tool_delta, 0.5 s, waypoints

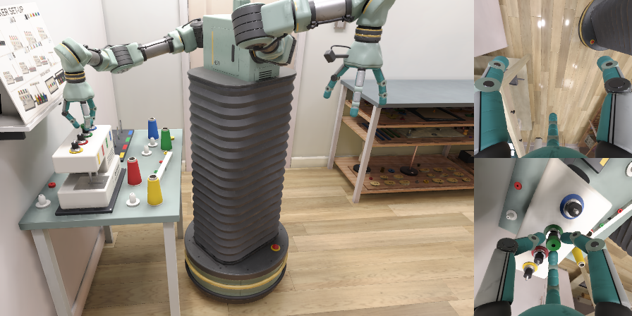R -510 445 1077, 0 100 0, 99 0 15, 30, tips 0 -23 147, 20 11 147, -20 12 146. L 312 259 836, 0 100 0, -67 0 74, 142, tips 0 82 147, 71 -41 147, -71 -41 147. Base. Camera 698, 2 46 89, 100 -3 0

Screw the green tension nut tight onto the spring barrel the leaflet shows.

R500501501500500483499t500502500i498499500m502499500 L500500500 B500500500
